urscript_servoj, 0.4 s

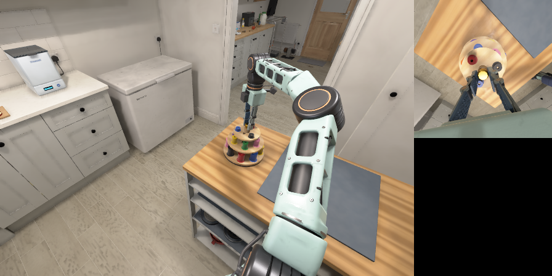R joints -134 -64 -117 54 -54 86 86, 631 -245 1070, 0 -1 -100, -100 -7 1, 28. Torso joints 436. Base. Camera 2 115 1581, 73 -18 -65, -24 -97 0
servoj([-2.3380, -1.1188, -2.0366, 0.9399, -0.9452, 1.5067, 1.5036])
rq_move(203)
set_torso([0.436])
set_base([0.000, 0.000, 0.0000])

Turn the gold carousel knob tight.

servoj([-2.3638, -1.0766, -2.1412, 0.9464, -0.8567, 1.4653, 2.3256])
rq_move(213)
set_base([0.000, 0.000, 0.0002])
